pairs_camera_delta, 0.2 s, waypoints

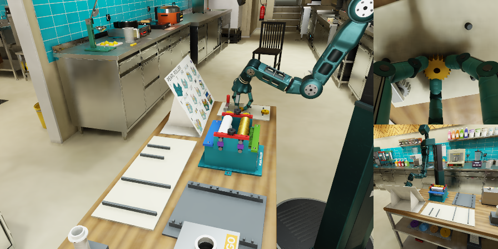R 280 -87 1394, 2 88 47, 48 40 -78, 27, tips 0 -20 152, 20 12 151, -19 11 151. Base. Camera 603, -3 -88 -47

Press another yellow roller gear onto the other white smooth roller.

position x=-1 y=-18 z=-13 rotation rx=-2.2 ry=+0.9 rz=+0.6 grip=-15 thumb thumb_x=+0 thumb_y=+14 thumb_z=-6 index index_x=-18 index_y=-10 index_z=-9 middle middle_x=+18 middle_y=-10 middle_z=-9 | base forward=+0 left=+0 turn_left=+0.0
